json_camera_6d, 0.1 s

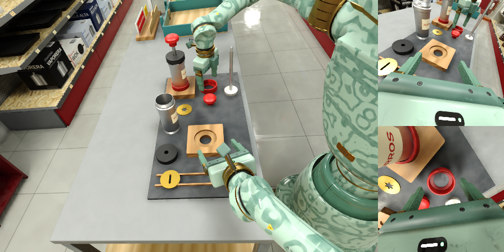R 77 -184 932, 13 67 73, 56 -66 50, 90. L 80 65 646, -22 -39 89, 95 -30 11, 90. Base. Camera 1383, -12 -67 -73
{"right": {"position": [0.077, -0.184, 0.932], "rotation": [-0.820, -0.342, 0.458, 0.556, -0.662, 0.502], "gripper": 0.090}, "left": {"position": [0.080, 0.065, 0.646], "rotation": [-0.226, -0.872, -0.434, 0.948, -0.299, 0.108], "gripper": 0.090}, "base": [0.000, 0.000, 0.000]}

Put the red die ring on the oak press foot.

{"right": {"position": [0.079, -0.174, 0.945], "rotation": [-0.820, -0.343, 0.458, 0.557, -0.660, 0.504], "gripper": 0.090}, "left": {"position": [0.080, 0.065, 0.646], "rotation": [-0.225, -0.872, -0.434, 0.948, -0.299, 0.108], "gripper": 0.090}, "base": [0.000, 0.000, 0.000]}
